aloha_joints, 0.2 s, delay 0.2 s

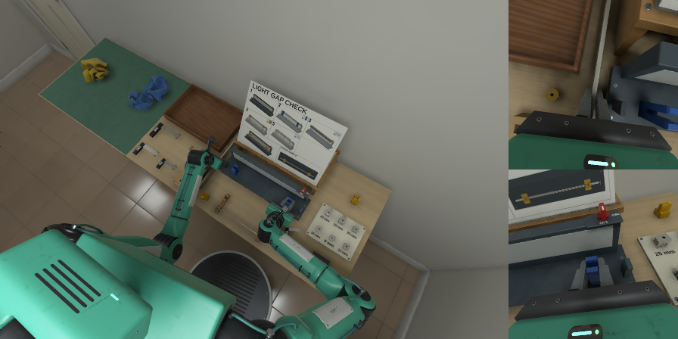R joints 31 36 -83 102 -24 -75 -80, 542 -172 909, 83 -16 -53, -19 -98 0, 20. L joints 10 -10 9 89 -2 -71 160, 618 220 880, 45 -8 -89, -18 -98 0, 9. Torso joints 866. Base. Camera 220 -218 2022, 33 21 -92, 40 -91 -6
[0.170, -0.176, 0.161, 1.555, -0.042, -1.243, 2.790, 0.08, 0.541, 0.624, -1.454, 1.786, -0.421, -1.318, -1.395, 0.18, 0.866, 0.000, 0.000, 0.000]

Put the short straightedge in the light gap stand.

[0.178, -0.176, 0.161, 1.545, -0.045, -1.242, 2.791, 0.22, 0.542, 0.623, -1.454, 1.783, -0.417, -1.316, -1.396, 0.00, 0.866, 0.000, 0.000, 0.000]
